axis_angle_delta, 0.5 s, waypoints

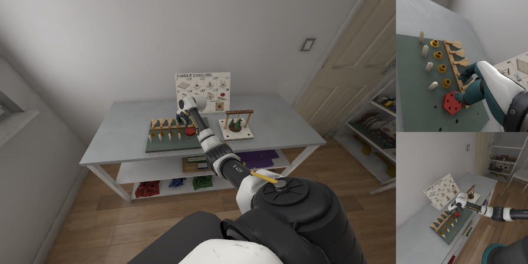R 632 -353 104, 0 0 -100, 96 26 0, 33, tips 15 23 124, 23 71 125, 7 71 125, -10 40 66, -21 39 59. Base. Head -36 45. Camera 73 -52 683, 56 -42 -72, -59 -81 2

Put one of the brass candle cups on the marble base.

position: 1.2 2.5 -4.3; rotation: 0.20 0.00 0.98 0.1; gripper: 3.4; thumb: 0.0 -0.1 0.0; index: 0.0 0.0 0.0; middle: 0.0 0.0 0.0; ring: 0.0 0.0 0.0; little: 0.0 0.0 0.0
base: 0.0 0.0 0.0
